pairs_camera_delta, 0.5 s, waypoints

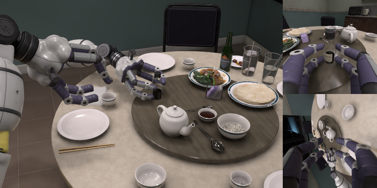R -145 -35 1110, 70 37 61, -62 75 25, 49, tips 29 -37 235, 29 38 234, -29 38 234, -29 -38 234. L 69 -24 1614, 72 57 -40, -66 40 -63, 41, tips 29 33 234, 29 -34 234, -29 -35 234, -29 33 234. Camera 1683, 0 -84 -54

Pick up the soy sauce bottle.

R: position x=+12 y=-16 z=+21 rotation rx=+3.9 ry=+6.3 rz=+13.3 grip=-1 thumb thumb_x=+0 thumb_y=+0 thumb_z=+0 index index_x=+0 index_y=+0 index_z=+0 middle middle_x=+0 middle_y=+0 middle_z=+0 ring ring_x=+0 ring_y=-1 ring_z=+0 | L: position x=-7 y=-37 z=-36 rotation rx=+0.0 ry=+0.0 rz=+0.0 grip=-18 thumb thumb_x=+0 thumb_y=-19 thumb_z=-6 index index_x=+0 index_y=+29 index_z=-10 middle middle_x=+0 middle_y=+29 middle_z=-10 ring ring_x=+0 ring_y=-28 ring_z=-10
